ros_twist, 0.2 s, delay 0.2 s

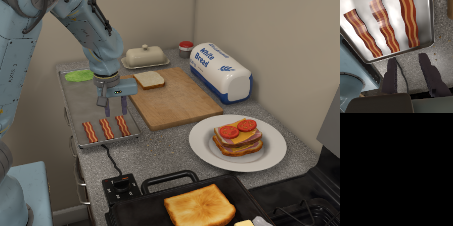R 377 171 96, 1 1 -100, 99 -11 1, 34. Base. Camera 226 -695 626, 30 80 -52, 94 -35 1

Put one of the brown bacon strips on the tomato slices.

twist: {linear: {x: -0.117, y: 0.052, z: -0.101}, angular: {x: 0.00, y: 0.03, z: 0.20}}
gripper: {position: 0.034}
cmd_vel: {linear: {x: 0.000, y: 0.000}, angular: {z: 0.00}}
